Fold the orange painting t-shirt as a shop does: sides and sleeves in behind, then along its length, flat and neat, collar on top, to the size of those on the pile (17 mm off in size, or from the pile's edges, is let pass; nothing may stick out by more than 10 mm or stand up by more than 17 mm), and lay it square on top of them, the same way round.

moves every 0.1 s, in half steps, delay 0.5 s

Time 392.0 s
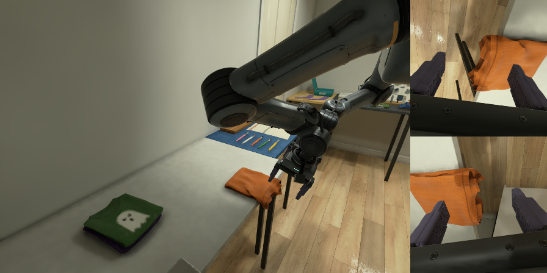C523 R590613422468594508577531444092e683545463 L568613391482595527423469556092e512522345

Le528552429
Le534548433
Le536544435
Le537540440
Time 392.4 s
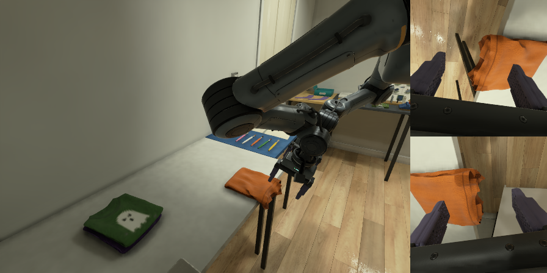C523 R590613422468594508577531444092e683545463 L568613391482595527423469556092e513526341

Le539534444
Le538528447
Le535524450
Le532518455
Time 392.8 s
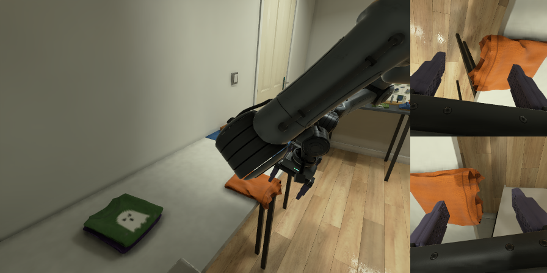C523 R590613422468594508577531444092e683545463 L568613391482595527423470556092e519538325

Le529514458
Le528510462
Le519506473
hold
